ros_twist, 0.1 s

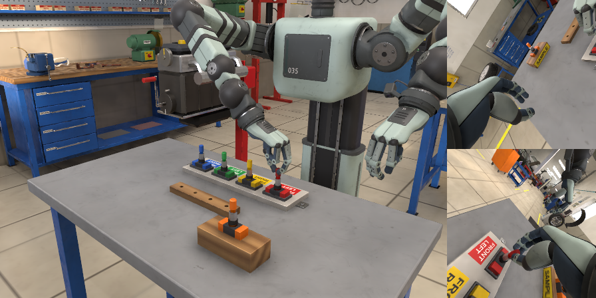R 410 109 83, -4 13 -99, 1 99 13, 4, tips 11 31 103, 20 48 104, 5 48 104, -8 36 47. L 431 346 152, -1 -1 -100, -97 26 1, 20, tips 12 -23 104, 20 -55 105, 5 -55 105, -8 -34 55. Base. Camera 1074 538 411, -70 -63 -34, -67 74 0

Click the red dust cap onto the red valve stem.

right_twist: {linear: {x: -0.001, y: -0.001, z: -0.019}, angular: {x: 0.00, y: 0.00, z: 0.00}}
right_gripper: {position: 0.000}
right_thumb: {thumb_x: 0.000, thumb_y: 0.000, thumb_z: 0.000}
right_index: {index_x: 0.000, index_y: 0.000, index_z: 0.000}
right_middle: {middle_x: 0.000, middle_y: 0.000, middle_z: 0.000}
right_ring: {ring_x: 0.000, ring_y: 0.000, ring_z: 0.000}
left_twist: {linear: {x: 0.000, y: 0.000, z: 0.000}, angular: {x: 0.00, y: 0.00, z: 0.00}}
left_gripper: {position: 0.019}
left_thumb: {thumb_x: 0.000, thumb_y: 0.000, thumb_z: 0.000}
left_index: {index_x: 0.000, index_y: 0.000, index_z: 0.000}
left_middle: {middle_x: 0.000, middle_y: 0.000, middle_z: 0.000}
left_ring: {ring_x: 0.000, ring_y: 0.000, ring_z: 0.000}
cmd_vel: {linear: {x: 0.000, y: 0.000}, angular: {z: 0.00}}
